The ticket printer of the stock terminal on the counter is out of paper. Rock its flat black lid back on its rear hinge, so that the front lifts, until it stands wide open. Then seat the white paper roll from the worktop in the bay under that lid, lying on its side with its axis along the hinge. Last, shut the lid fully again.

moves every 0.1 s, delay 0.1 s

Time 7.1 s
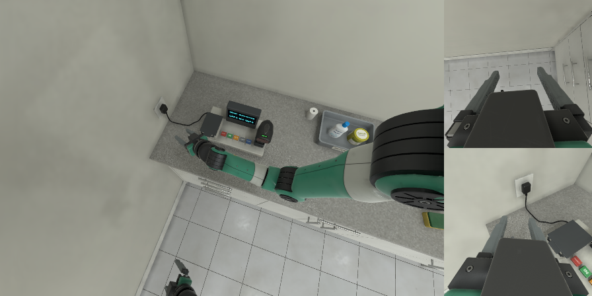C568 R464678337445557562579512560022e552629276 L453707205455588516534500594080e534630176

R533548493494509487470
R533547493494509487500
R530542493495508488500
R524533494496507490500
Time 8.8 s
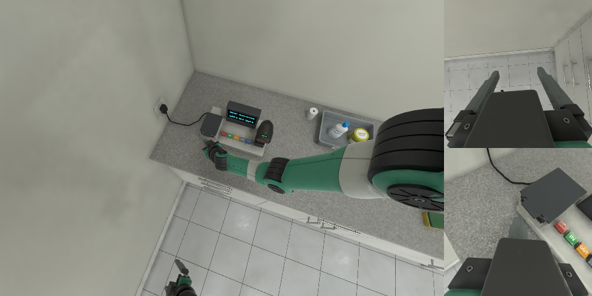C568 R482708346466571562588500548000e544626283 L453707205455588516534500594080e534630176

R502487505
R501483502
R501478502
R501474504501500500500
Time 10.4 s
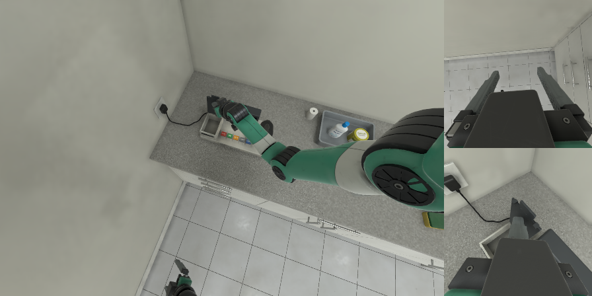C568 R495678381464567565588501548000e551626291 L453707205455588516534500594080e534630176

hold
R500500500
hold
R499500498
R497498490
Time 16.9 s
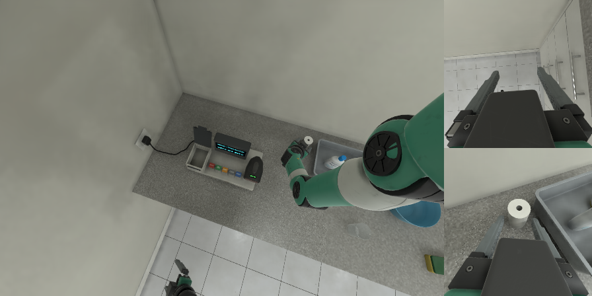C569 R610714338558564551566500424057e566628268 L453704198455588516533500594080e535628170

R510512509
R507508506
hold
hold
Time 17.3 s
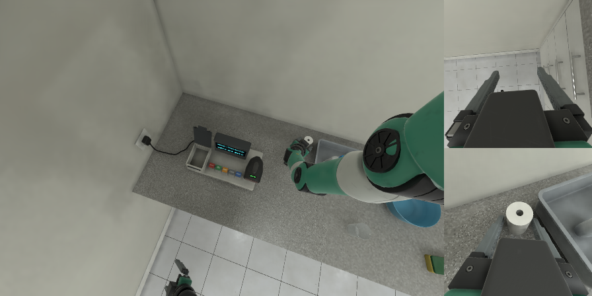C569 R612717341558564550566500424057e568628275 L453705198455588516533500594080e535628170

R500500500499500500477
hold
hold
hold
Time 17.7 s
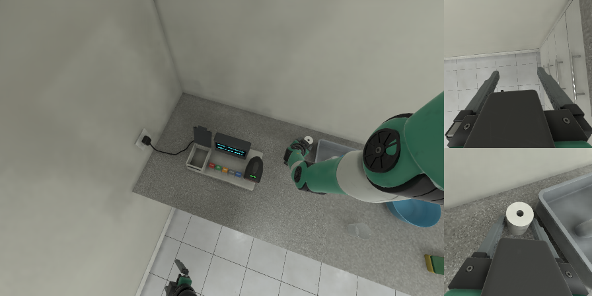C569 R612717341558564550565500424043e568628275 L453705198455588516533500594080e535628170

hold
hold
R500499500
R501490500
R500480500
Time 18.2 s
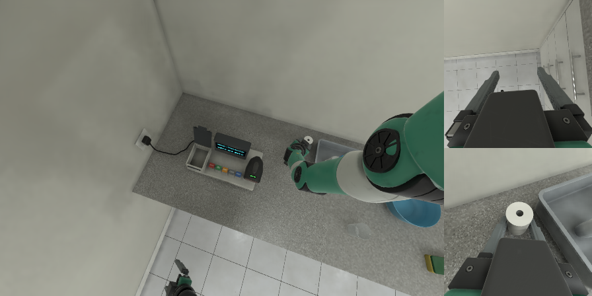C569 R613716341558564550565499424042e567628274 L453705198455588516533500594080e535628170

R500473500
R499473500501500500500
R500481500
hold
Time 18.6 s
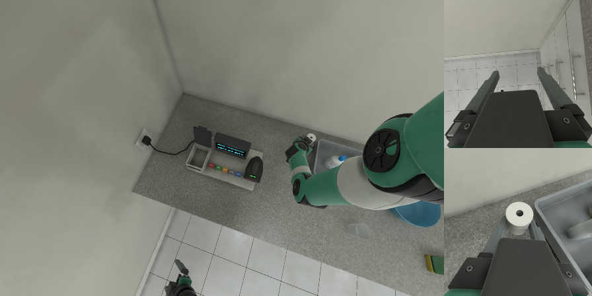C569 R612707341558564550565500424042e565628265 L453705198455588516533500594080e535628170

hold
hold
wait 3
R499500499
hold
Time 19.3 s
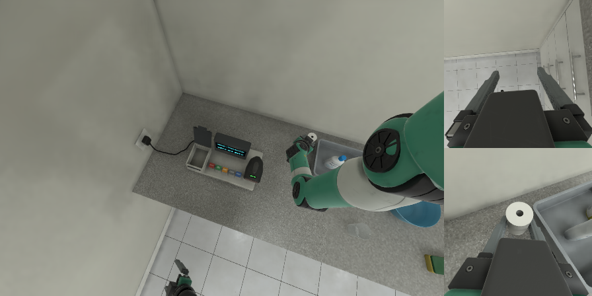C569 R612707340558564550565500424042e565628264 L453705198455588516533500594080e535628170

hold
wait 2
R491498507503501504500
R479496515507503509500
R464493526512505517500
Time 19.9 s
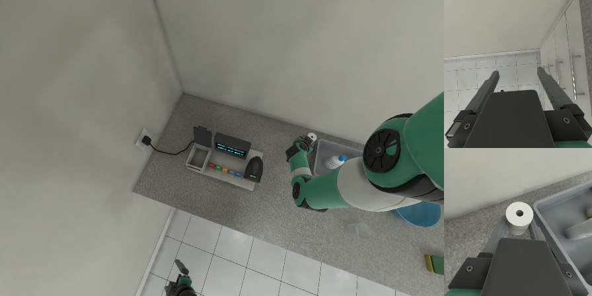C569 R611707341557565551565503424042e565628264 L453705198455588516533500594080e535628170

R452490534515507523500
R444486539517508527500
R438483540517508529500
R434480536517507531500
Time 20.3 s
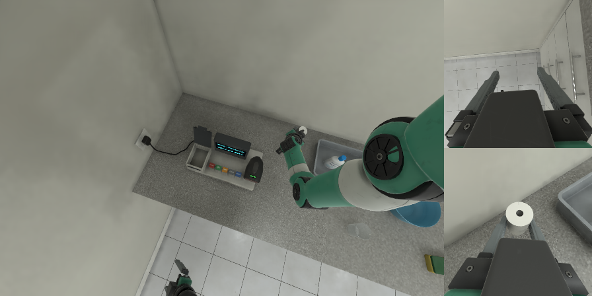C569 R594703353544568558553533422042e565628266 L453704198455588516533500594080e535628170

R431478530515506532500
R429475522514504533500
R428473514512502533500
R427472505510500532500
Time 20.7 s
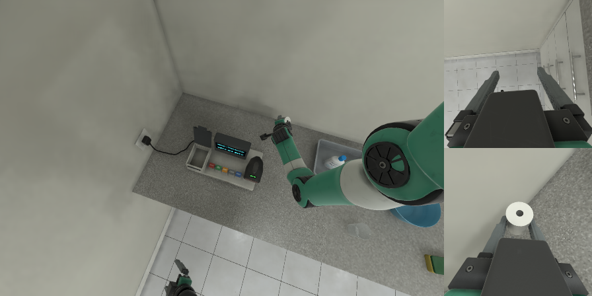C569 R568694363520569569526565428042e565628265 L453705198455588516533500594080e535628170

R427471496508499531500
R428471487506498530500
R430470480505496529500
R433469474503495528500
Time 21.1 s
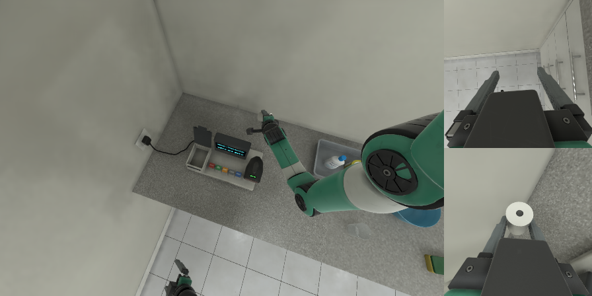C569 R546685361498566575504575434042e568628259 L453705198455588516533500594080e535628170

R435468469502494527500
R437467466500493526500
R439466463499492526500
R440467461497491525500
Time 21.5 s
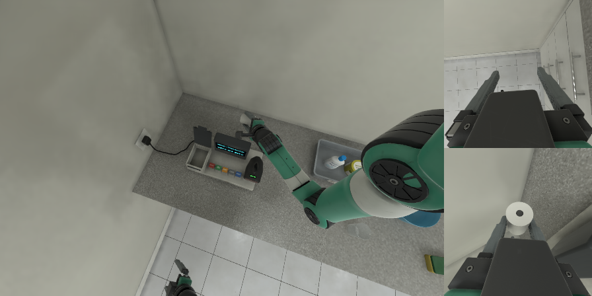C569 R523674351473560575484574435042e573627253 L453705198455588516533500594080e535628170

R441469458494491525500
R441474455490492524500
R441482453486492522500
R443499454480494518500
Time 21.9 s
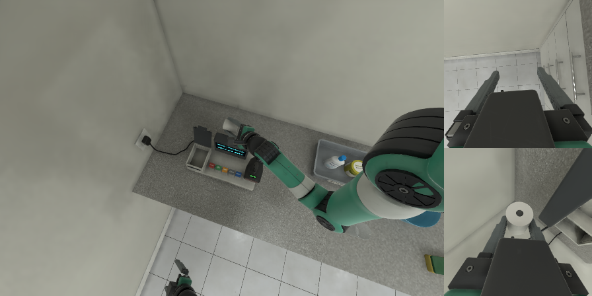C569 R503664336449554567470562427042e578626253 L453705198455588516533500594080e535628170

R445517458474496514500
R449536465470498508500
R454549472469499503500
R459555481471499499500
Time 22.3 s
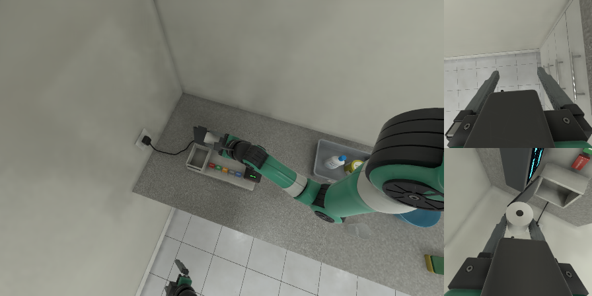C569 R484671323438563547466533412042e571628261 L453704198455588516533500594080e535628170

R464555487474499498500
R472545493480499498500
R480533497485500498500
R489519500
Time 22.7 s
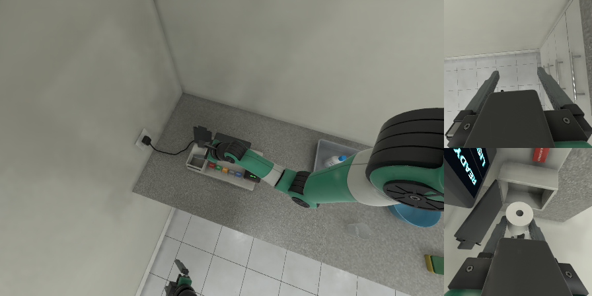C569 R472689318439575526467507406042e558628270 L453704198455588516533500594080e535628170

R495508500496500499500
hold
hold
R500500501
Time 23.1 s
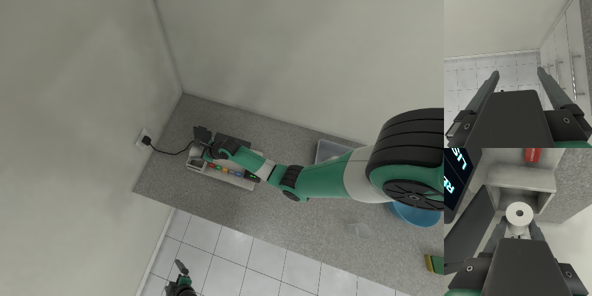C569 R470692318440577522467502406042e556628271 L453705198455588516533500594080e535628170

R500501501
R500510500
R500519498
R500528498
R500531499
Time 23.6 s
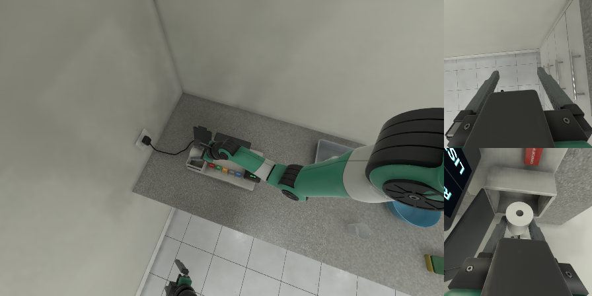C569 R470697318440577522467502406042e554627272 L453705198455588516533500594080e535628170

R500531500
R500527500
R500521500
R501515500
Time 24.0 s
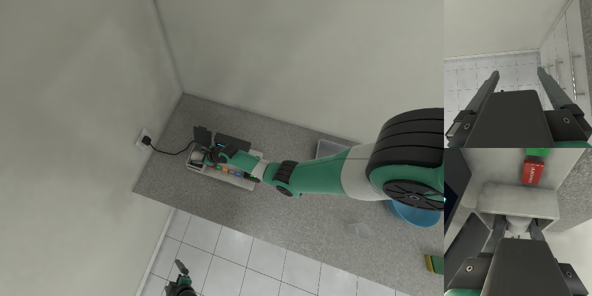C569 R470707318439576522467502406042e549626276 L453704198455588516533500594080e535628170

R500509500
R500504500500500500512
hold
hold
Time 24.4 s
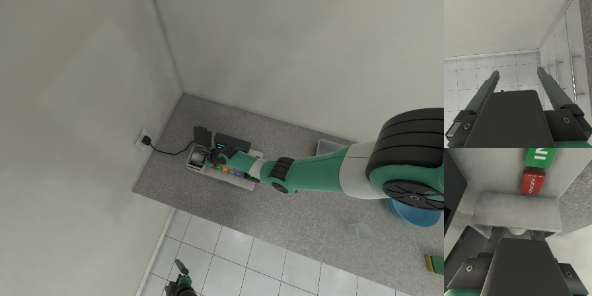C569 R470709318439576522467502406042e548626277 L453705198455588516533500594080e535628170

hold
hold
R500501500
hold
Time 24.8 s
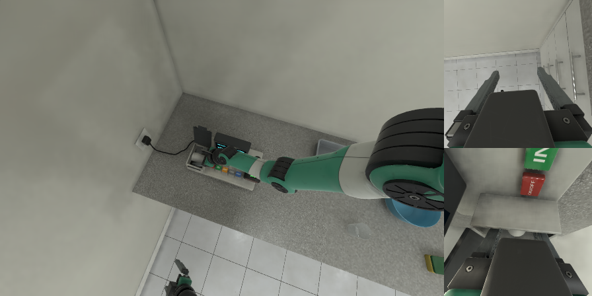C569 R470710318440576522467502406054e548625277 L453704198455588516533500594080e535628170

hold
R500488500
R500475500500500500460
R501459502503498501460
R501449505507496502460
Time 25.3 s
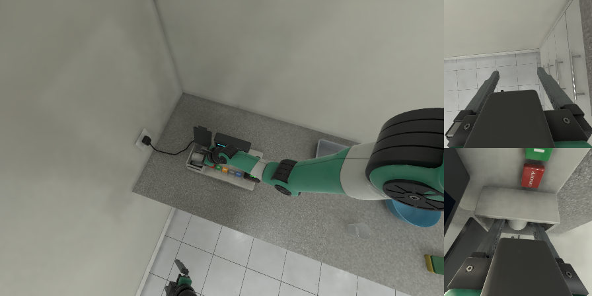C569 R470700318439576523468503405044e552627274 L453705198455588516533500594080e535628170

R503440511513492504460
R505436517518489505463
R508435523521488506500
R510436528523487505500
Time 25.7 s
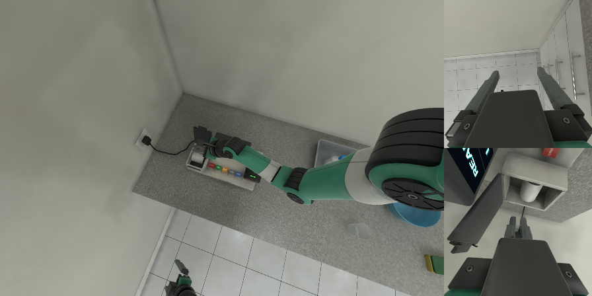C569 R471681323433568529478519404000e561628268 L453705198455588516533500594080e535628170

R514441535524487503500
R517449542526488501500
R521466546526488498500
R523484546525488494500
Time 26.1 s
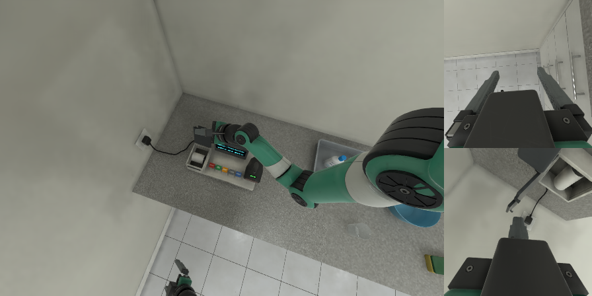C569 R477663336427557537492546412000e563628268 L453705198455588516533500594080e535628170

R522507538523488491500
R518523527521488490500
R511532511518489490500
R504530498514490491500
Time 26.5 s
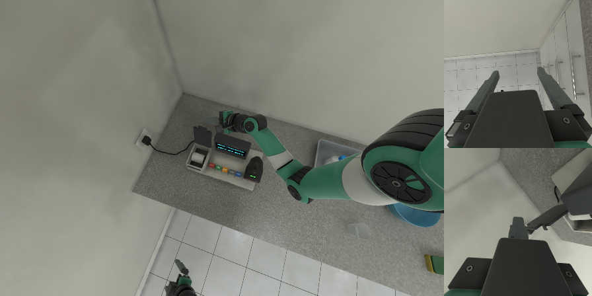C569 R484670346427555540512568428000e562628271 L453705198455588516533500594080e535628170

R497515482509493494500
R491501470503497496500
R486495457499499496500
R482499449497500494500
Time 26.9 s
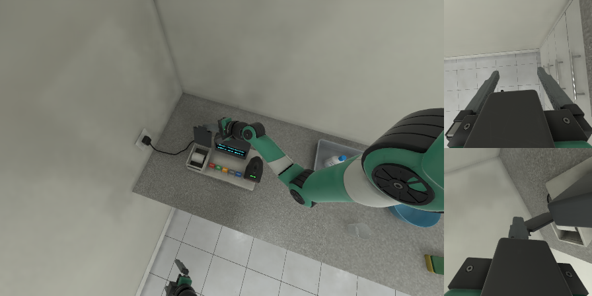C569 R480671336429558540520570432000e564628266 L453705198455588516533500594080e535628170

R480509445496500493500
R480519445496500493500
R482529449496500493500
R483537454495500493500
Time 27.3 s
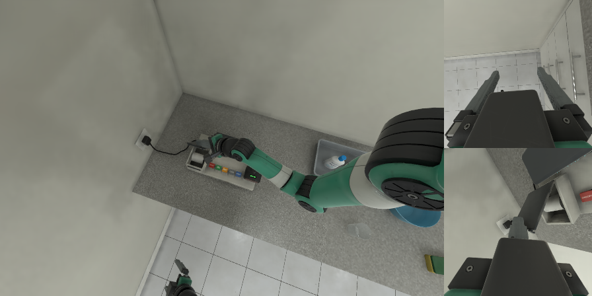C569 R474677319434565538525566429000e567628264 L453705198455588516533500594080e535628170

R485540462495500493500
R487539469496499494500
R491533479497499495500
R495527488497499496500
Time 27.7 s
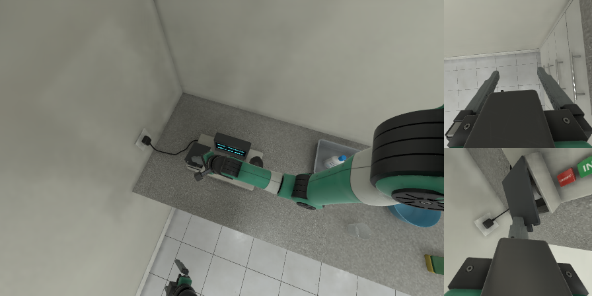C569 R469691307440572534530560426000e562628266 L453704198455588516533500594080e535628170

R497517495
hold
hold
hold
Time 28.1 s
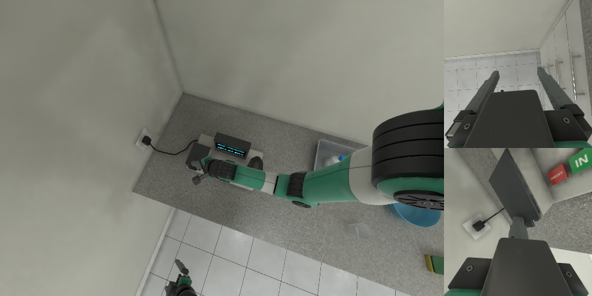C569 R469694306441574533531559425000e560628267 L453705198455588516533500594080e535628170

R501501499
R500503499
R500505499
R500507499
R500508499
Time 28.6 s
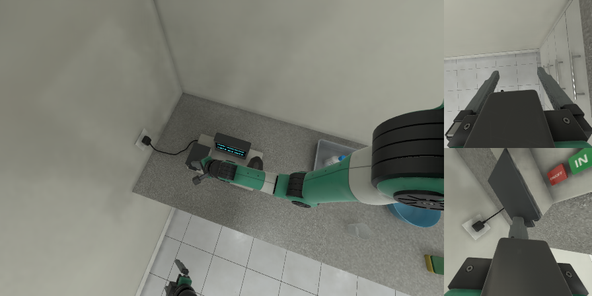C569 R469696306441574533531559425000e559628267 L453705198455588516533500594080e535628170

R501509500500500499500
R500508500
R500500500500500500500
hold
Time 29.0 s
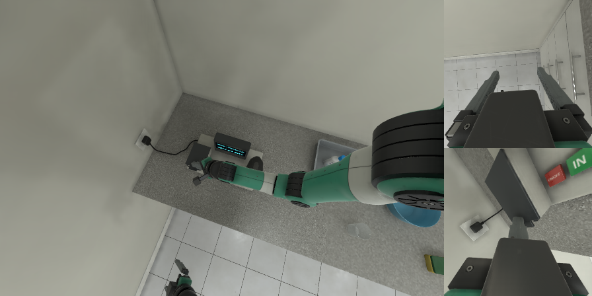C569 R469697306441573533531559425000e559628267 L453705198455588516533500594080e535628170

hold
hold
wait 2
R498494495500500501500
R495487489500500503540
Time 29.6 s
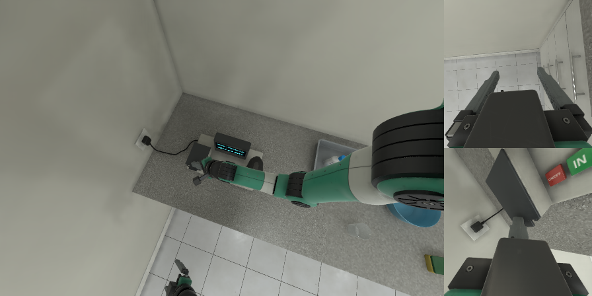C569 R469696306440573533531559425000e559628267 L453705198455588516533500594080e535628170

R491480478500498505540
R487477468500497507540
R484477459500496508540
R483478454499495508540
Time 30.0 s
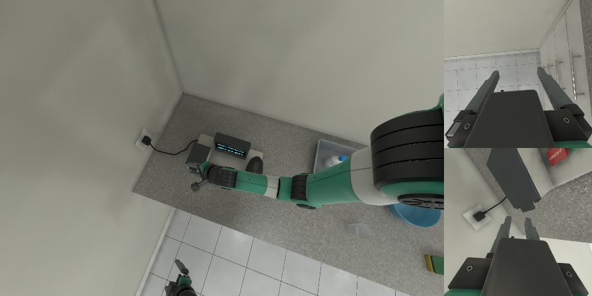C569 R465689296435569532529561426042e563628265 L453704198455588516533500594080e535628170

R482480453498495507538
R484482457498495506500
R487486465499496505500
R491490475499497504500
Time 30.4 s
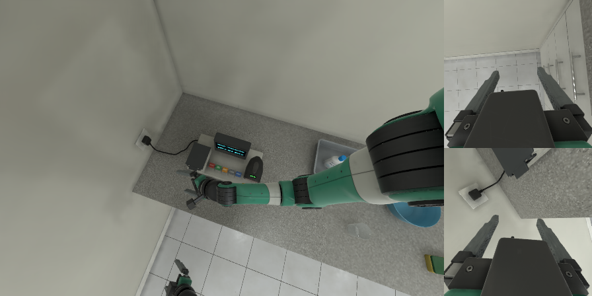C569 R459682281428564527528562427080e563628265 L453704198455588516533500594080e535628170

R494494485
hold
hold
hold
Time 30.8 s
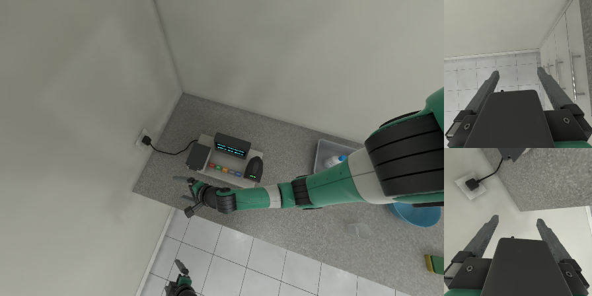C569 R458681277426563526528562427080e563628265 L453704198455588516533500594080e535628170

hold
hold
hold
hold
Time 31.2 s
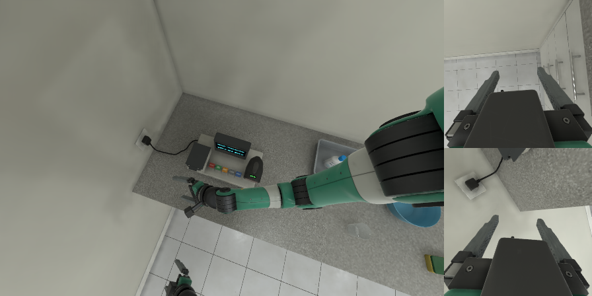C569 R458681277426563525528562427080e563628265 L453705198455588516533500594080e535628170

hold
hold
hold
hold
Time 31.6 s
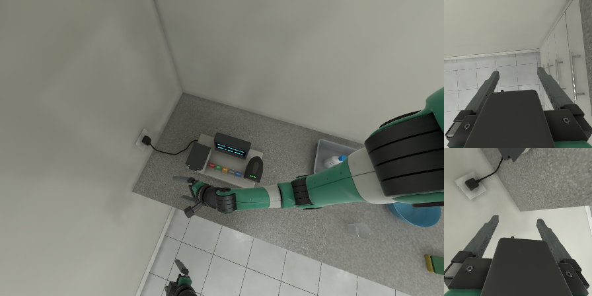C569 R458681277426563525528562427080e563628265 L453705198455588516533500594080e535628170

done
